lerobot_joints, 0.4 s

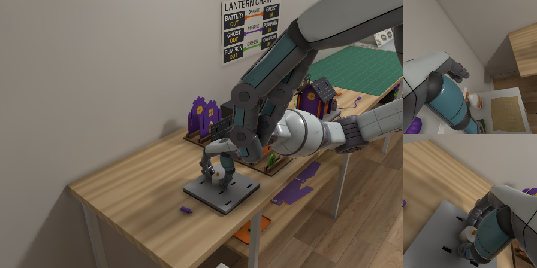R joints 70 18 -50 99 6 -100 66, 795 -33 40, 8 -4 -100, 92 -38 9, 43, tips 22 25 153, 30 89 155, 6 89 154. L joints 43 91 26 110 94 -97 21, 503 545 525, 0 0 -100, -100 0 0, 119, tips 21 14 152, 30 -130 154, 6 -130 154. Torso joints 470. Base. Camera 528 810 667, 31 -83 -47, -94 -34 -2
{"right_j1.pos": 69.6, "right_j2.pos": 18.0, "right_j3.pos": -50.5, "right_j4.pos": 98.5, "right_j5.pos": 5.9, "right_j6.pos": -99.6, "right_j7.pos": 66.5, "right_grip.pos": 36, "right_thumb_x.pos": 21.9, "right_thumb_y.pos": 25.3, "right_thumb_z.pos": 153.2, "right_index_x.pos": 29.7, "right_index_y.pos": 88.8, "right_index_z.pos": 154.5, "right_middle_x.pos": 5.8, "right_middle_y.pos": 89.4, "right_middle_z.pos": 154.4, "left_j1.pos": 43.4, "left_j2.pos": 91.0, "left_j3.pos": 25.8, "left_j4.pos": 110.4, "left_j5.pos": 93.8, "left_j6.pos": -97.3, "left_j7.pos": 21.0, "left_grip.pos": 100, "left_thumb_x.pos": 21.4, "left_thumb_y.pos": 13.5, "left_thumb_z.pos": 151.9, "left_index_x.pos": 29.9, "left_index_y.pos": -129.6, "left_index_z.pos": 153.6, "left_middle_x.pos": 5.8, "left_middle_y.pos": -130.1, "left_middle_z.pos": 154.5, "t1.pos": 469.6, "forward.pos": 0.0, "left.pos": 0.0, "turn_left.pos": 0.0}

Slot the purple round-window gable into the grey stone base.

{"right_j1.pos": 71.8, "right_j2.pos": 17.6, "right_j3.pos": -48.6, "right_j4.pos": 99.9, "right_j5.pos": 7.3, "right_j6.pos": -102.9, "right_j7.pos": 64.5, "right_grip.pos": 36, "right_thumb_x.pos": 20.9, "right_thumb_y.pos": 26.5, "right_thumb_z.pos": 153.2, "right_index_x.pos": 29.7, "right_index_y.pos": 88.8, "right_index_z.pos": 154.5, "right_middle_x.pos": 5.8, "right_middle_y.pos": 89.4, "right_middle_z.pos": 154.3, "left_j1.pos": 43.4, "left_j2.pos": 91.0, "left_j3.pos": 25.8, "left_j4.pos": 110.4, "left_j5.pos": 93.8, "left_j6.pos": -97.3, "left_j7.pos": 21.0, "left_grip.pos": 100, "left_thumb_x.pos": 21.4, "left_thumb_y.pos": 13.5, "left_thumb_z.pos": 151.9, "left_index_x.pos": 29.9, "left_index_y.pos": -129.6, "left_index_z.pos": 153.6, "left_middle_x.pos": 5.8, "left_middle_y.pos": -130.1, "left_middle_z.pos": 154.5, "t1.pos": 469.6, "forward.pos": 0.0, "left.pos": 0.0, "turn_left.pos": 0.0}
